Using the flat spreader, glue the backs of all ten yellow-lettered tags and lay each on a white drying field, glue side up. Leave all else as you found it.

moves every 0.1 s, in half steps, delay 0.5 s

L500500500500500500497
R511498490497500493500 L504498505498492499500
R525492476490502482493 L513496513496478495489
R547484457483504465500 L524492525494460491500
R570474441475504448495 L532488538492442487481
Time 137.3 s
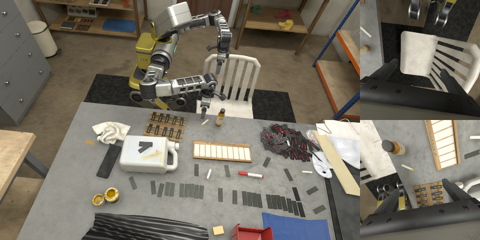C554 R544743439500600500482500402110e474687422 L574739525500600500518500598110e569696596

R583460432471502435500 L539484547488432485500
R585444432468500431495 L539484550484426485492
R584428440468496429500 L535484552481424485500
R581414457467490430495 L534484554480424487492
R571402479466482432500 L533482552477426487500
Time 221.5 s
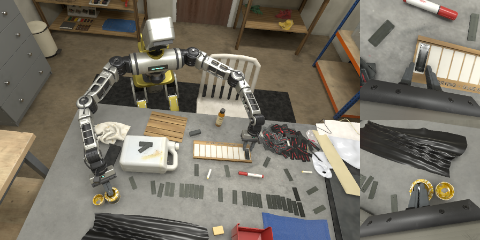C554 R430774331528581448411500454001e392726428 L612788402497595470400499507030e594727487

R500498500 L405492541499546502500
L383494551499556502500
R500496500 L373494556499562502500
L370494558499564504500
R500498500 L370492558499564504500e506496516
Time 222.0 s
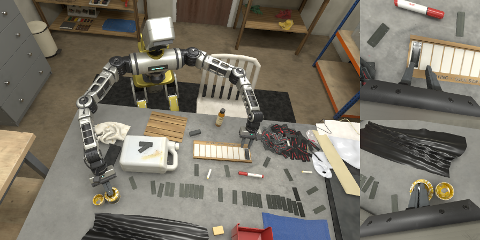C554 R430773331528581448411500454001e392726428 L608783403496595469401500513030e596725491

R500498500 L372492558499564502500e501494502
R500498500 L375492557499562502500e499498496
R500498500 L382494553499558504503e496502486
L408496542499546504500
R500498500 L439498530499530502500
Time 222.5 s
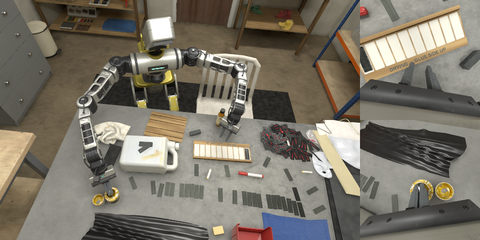C554 R430773331528581448411500454001e392726428 L574781418479595475424500565030e600725501

L468498516500514500500
R500496500
hold
hold
hold
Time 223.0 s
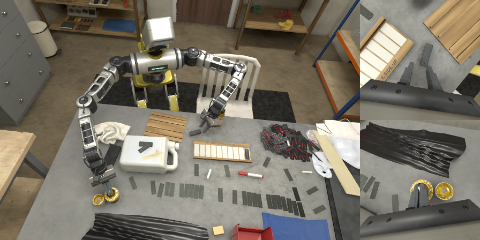C554 R430772331528581448411500454001e391725428 L545779431468594488465500593033e600724500

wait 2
R500498500
hold
R500496500
hold
R500498500
R500494500
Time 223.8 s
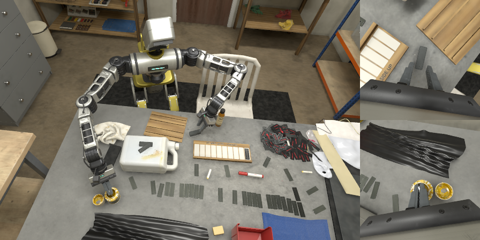C554 R430772331528581448411500454001e391725428 L542779432468594489468500595033e599725499

R500476500
R502452501
R510426509
R523412521503502497500
R541414539504504493500
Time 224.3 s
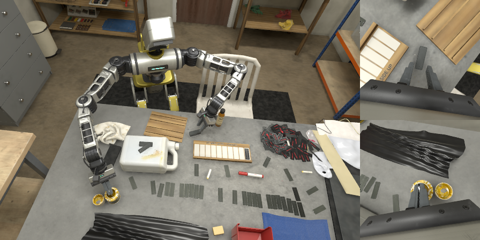C554 R430771331528581448411500454001e391725428 L542779432468594489468500595033e599725499

R558426559503504488500e473466513
R573440576505502485500e467472519
R586454588507502483500
R595474595507504483500
R598492598507504483500
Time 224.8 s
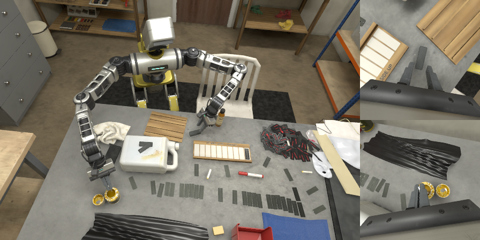C554 R432756333528581448411501454001e390719428 L542779432468594489468500595033e599725499

R598500598507504483500
R598500598507504483500e507496496
R600500600507502483500e515492492
R600500600507502483500
R598502598507504483500
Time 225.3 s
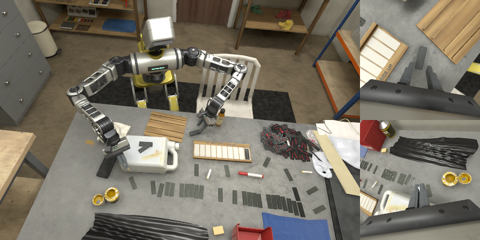C554 R450741351536579450411513457001e383713432 L542779432468594489468500595033e599725499

R596500597507504483500
R592502596507504483500
R590506591505504483500e563496477
R582524583505504485500
R573544572506502485500
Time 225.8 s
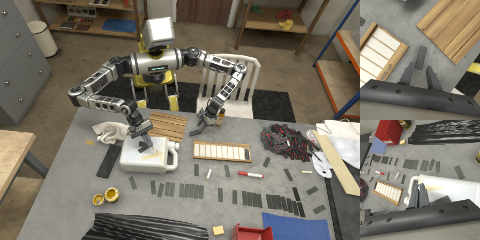C554 R479741381547575453413531462001e386712431 L542779432468594489468500595033e599725499

R560574559506502485500
R550594550505504485500
R545604547505504485500e538580499
R541602544506502485500e533584508
R532582532503502488500e526570510
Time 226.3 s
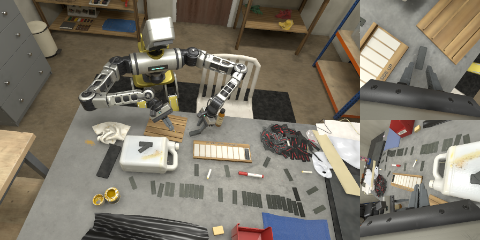C554 R504743407556569454417545468001e402713424 L542779432468594489468500595033e599725499

R520556523502502492500
R509528511501502496500
R503506503501500498500
hold
hold
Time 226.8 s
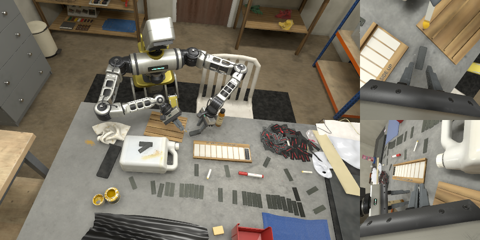C554 R517765420563564456422557473001e414732423 L542779432468594489468500595033e599725499

hold
R500500500
R504500501 L498508499500502500500
R513502504 L498524499500504500500
R525502507500502500500 L498532501
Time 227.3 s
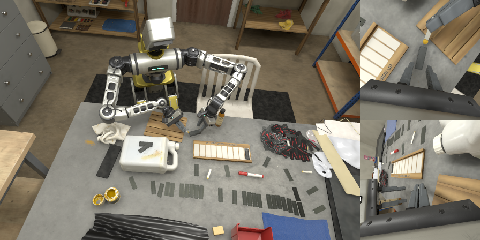C554 R521775424566562456425561475001e416739425 L542779432468594489468500595033e599725499

R536502513 L499530502
R541504516498502499500 L500522500
R544506515e551506505 L501512498
R540508514500502500500e544504505 L500506500
R530508511e534506506
R522510509e525508507 L500500500500500500467
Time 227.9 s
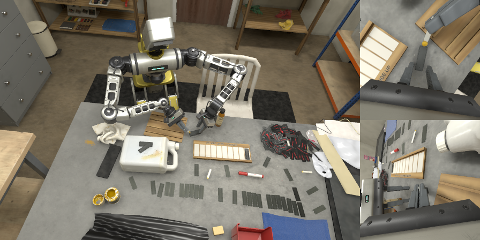C554 R524775425565562456425561475001e419740425 L542783432467594489470500595033e599726499

R521510506e521506506
R521506506e520502504
R521508506
R515508505
R499508502
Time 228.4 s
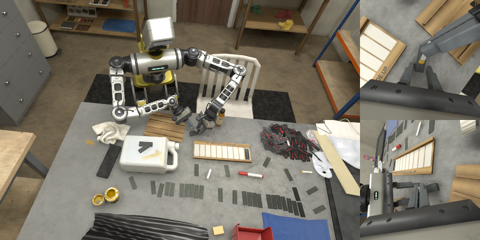C554 R534777429565561455425561476001e432742426 L542787432467594489470500595033e599727498

R484508497
R475508495502498499500
R469508491 L496502501
R464508487 L504504501
R456508485e462490493
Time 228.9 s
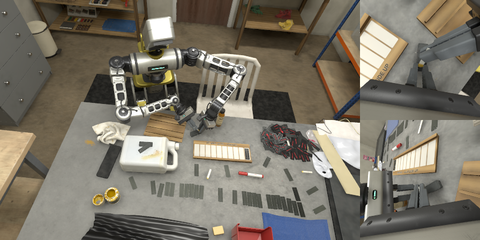C554 R537777429564561453424561476001e436742427 L544786432469595489469500595013e599727499

R451506481
R448506478
R462504489
R475506493
hold
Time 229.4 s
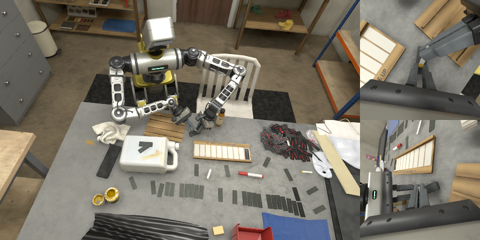C554 R533777429567559456427564475002e429744426 L540786432465593489470500595013e599728498

hold
R500500500500500500500
hold
hold
hold
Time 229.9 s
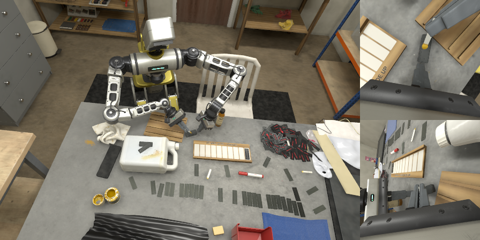C554 R524778425566560455426563476001e420742425 L542787432467594489470500595000e599728498

hold
R496490499 L494482500500498500510
R490480497 L484466499500498500532
R473484492499498502500 L470464497500496500500
R459494490499496502500 L462472495500494500500
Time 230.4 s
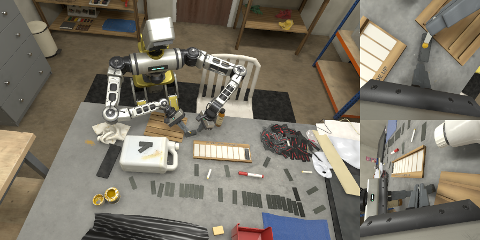C554 R524778425566560455426563476001e419743425 L542787432467594489470500595000e599728498

R459498490501496502500 L474484496
R467500492501496502500e462484501 L490494499
R483500495
hold
R500502500
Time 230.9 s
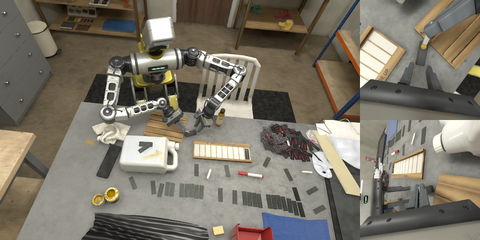C554 R520775424566560455426562475001e416741425 L537781432468594489467500594032e599726497

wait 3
R508500502 L500516500502498501500
R519500506 L500532500502496501500
R532502512498500499500 L500534500
R541504516 L499526502
R544506515e549506498 L500516500
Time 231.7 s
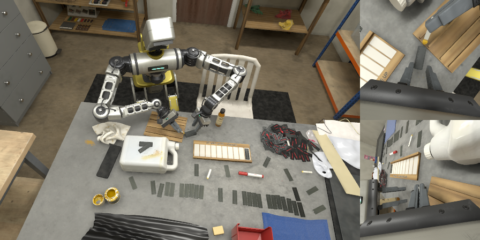C554 R514775423566561457426561473001e408738425 L535779432468594488466500594032e598726495

R542506514 L500510500
R532508512
R522508509500498500500
R511506505
hold
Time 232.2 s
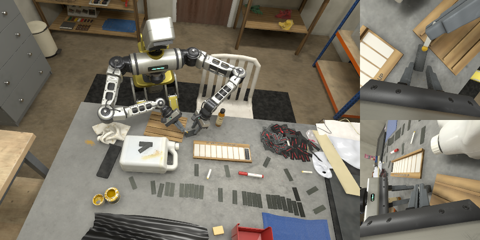C554 R520775425566561457426561473001e416740425 L535785432468594488464499593032e597728495

hold
L500500500500500500468
hold
hold
hold
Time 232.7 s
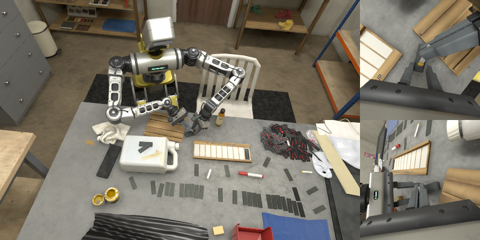C554 R528777428567561457426561472001e424742425 L535787432468594488464499593032e597728494

hold
hold
R508504502
R517506505
R521506508
R519506508500500500500
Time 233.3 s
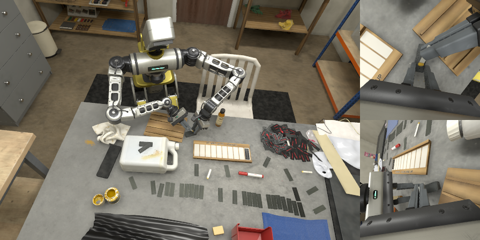C554 R528777428567561457426561472001e424742425 L535787432468594488464499593023e597728494

R502506501
R483506495e482496497
R472506490e470492495 L501502498
R466506488
R464506487
R465506485
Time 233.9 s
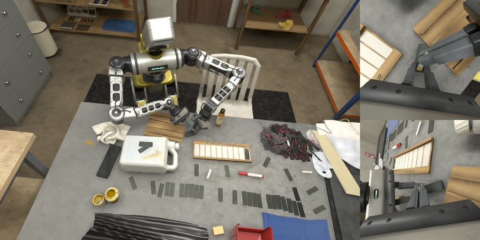C554 R531777429567560456426561472001e427743426 L535787432468594488465500594023e597728494

R467504486
R467504486
R467504486
R469506487e471488500
R474506490
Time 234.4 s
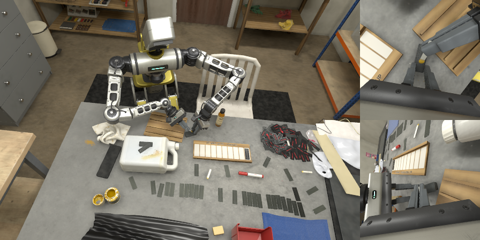C554 R526777427568560457427562472001e420742425 L535787432468594489465499594023e597728494

R481504492
R497504497
R513504504
R525504507 L500502500
R532506512
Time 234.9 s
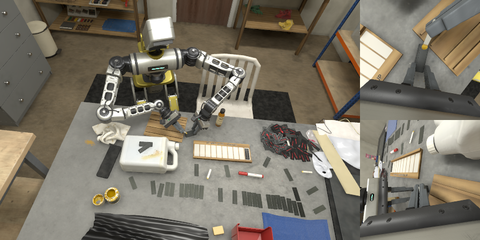C554 R517777424568560457427562472001e411741426 L535787432468594488465499594023e597729494

R533506514
R533506514
R536506513e540502499
R535506515
R533506514
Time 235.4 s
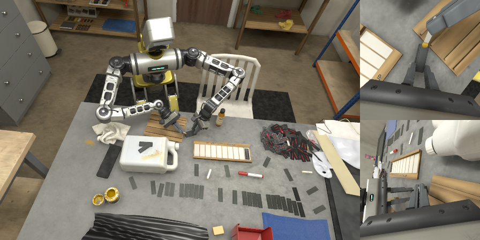C554 R517777424567560457426562472001e412741425 L535787432468594488465499594023e597729494

R534506512
R530506511
R520506510
R501506502
R485506495
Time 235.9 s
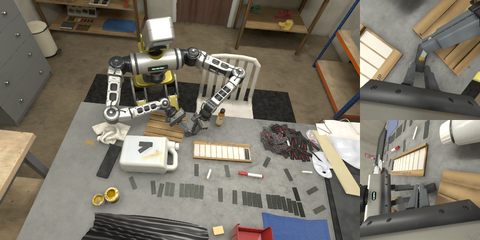C554 R525777427567560456426561472001e422742425 L535787432468594488465500593023e597728494

R471506491e472492496
R466506488
R467504486
R465504485
R465504485
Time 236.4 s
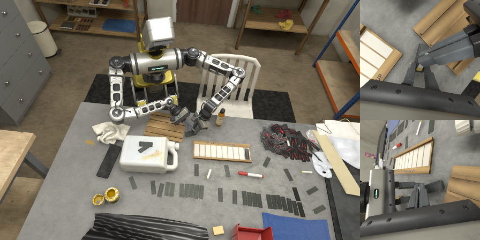C554 R531777429567560456426562472001e427743426 L535787432468594488464500593023e597728495

R467504486
R467504486
R468504488
R476504491e479488500
R483504493
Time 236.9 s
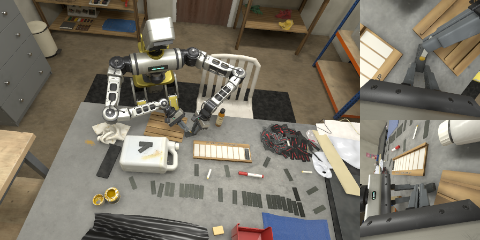C554 R524777427568560457427563472001e418742425 L535787432468594488464500593023e597729495

R489504495
hold
R497504497
hold
R499504498
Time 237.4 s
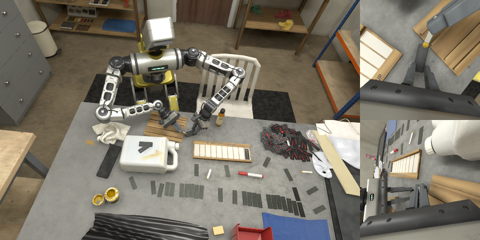C554 R516777424568560457427563472001e410741426 L535787432468594488464500593023e597729495

R506504500
R515504505
R525506507
R533506510
R534506512
R535506515
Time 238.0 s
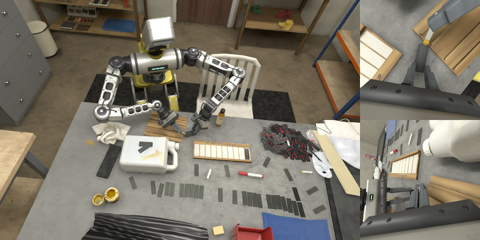C554 R515777423568560457427562472001e409740426 L535787432468594488464500593023e597728494

R535506515e540504499
R535506515e540500499
R534506512
R534506512
R530506513
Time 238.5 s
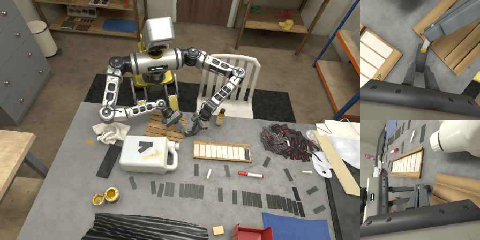C554 R520777425567560456426561472001e416742425 L535787432468594488464500593023e597728494

R522506511
R503506503
R487506496
R473506492
R466506488e466492496
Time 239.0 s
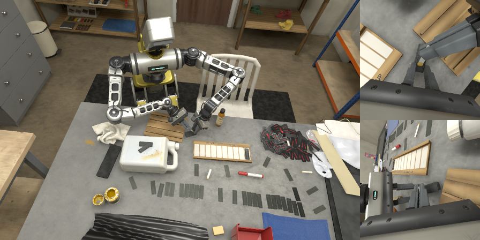C554 R529777428567560456426561472001e425742425 L535787432468594488464500593023e597728495

R465504485e466488496
R465504485e468488497
R465504485
R467504486
R467504486
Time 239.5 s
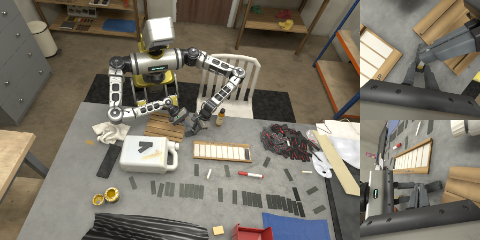C554 R529777428568560457427562472001e424743426 L535787432468594488464500593023e597728495

R469504486
R472504488
R481504492
R499504498
R513504504
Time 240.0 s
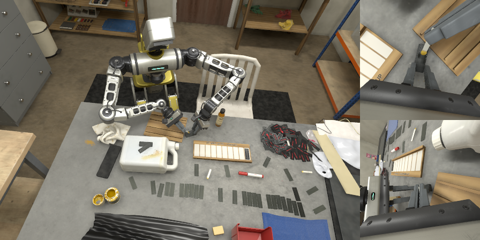C554 R521777426568559457427563472001e414741425 L535787432468594488464500593023e597729495

R525504507
R533506510e538504497
R534506512e538502497
R533506514e540504499
R535506515e540504499
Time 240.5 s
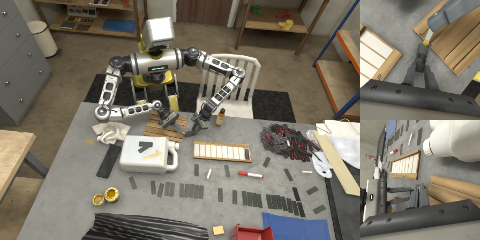C554 R515777423568560457427562472001e409741426 L535787432468594488464500593023e597729494

R535506515
R535506515
R533506514
R530506511
R522506509
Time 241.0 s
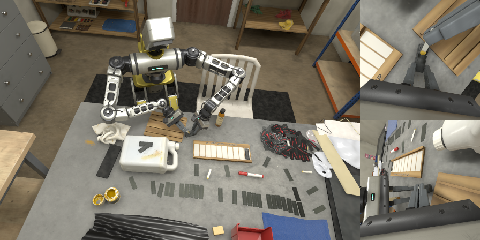C554 R522777426567560456426561472001e418741425 L535787432468594488464500593023e597728494

R504506501
R487506496
R473506492
R466506488
R465504485e466488496
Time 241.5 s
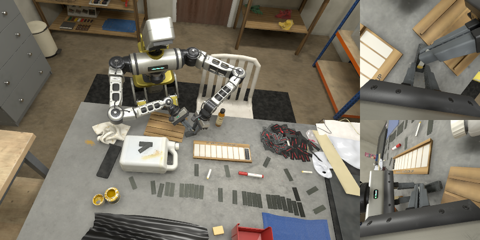C554 R530777429567560456426561472001e427743426 L535787432468594488465500593023e597729495

R465504485e468486497
R465504485e467490499
R467504486e469492499
R467504486e468492501
R469504487e470492502
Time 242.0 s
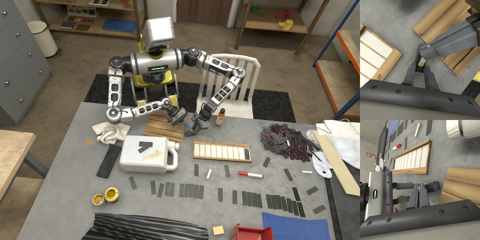C554 R527777428568560457427563472001e422743426 L535787432468594488464500593023e597729494

R474504488
R481504492
R489504495
hold
hold
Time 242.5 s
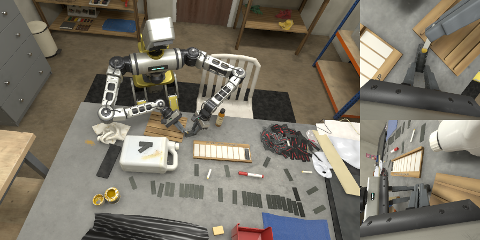C554 R520777425568560457427562472001e413741425 L535787432468594488464500593023e597729495

R492482493
R484456489498500506500 L501500498
R476422476497500510500e483430487 L503484497500498500500
R465400463496498513500e472406490 L512468495500494500500
R459388456495496515500e465402498 L536472486500484500500
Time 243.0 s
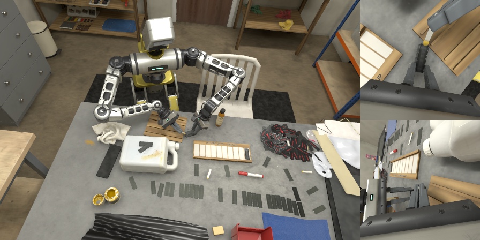C554 R515777423568560457427562472001e409741426 L535787432468594488464500593023e597729494

R456388451495498515500e463410506 L560488472500472500500e505494512
R451404446495498515500e458426515 L590498458502458499500e508490521
R443424439495496515500 L615500449501446498500
R432454426494496515500 L625500445501440498500
R423482415494496515500 L629504444503438497500
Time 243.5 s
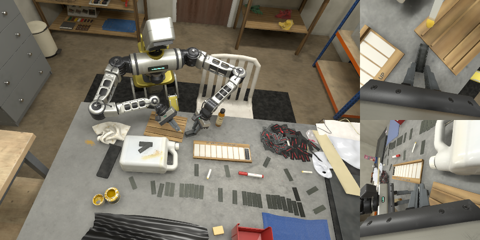C554 R510762418564563456423557470001e405727424 L536783431468594488463499593023e598727495

R413496405495498515500 L629502444503438497500
R407500399495498517500 L627502444501438496500
R405502399493496517500e465500521 L624502447501440496500
R405502397493496517500e475500515 L617502451501444496500
R405500397493496517500e485500510 L590500462499458498500
